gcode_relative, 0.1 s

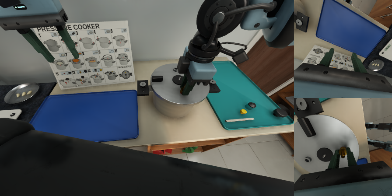R 430 -77 165, 0 0 -100, -99 -16 0, 22. L 397 297 271, 0 0 -100, -46 89 0, 56. Base. Camera 178 13 422, 59 11 -80, 18 -98 0

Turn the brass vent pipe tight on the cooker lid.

T1 G91 G1 X0.0 Y0.0 Z0.0 A0.0 B0.0 C0.0 S0.1
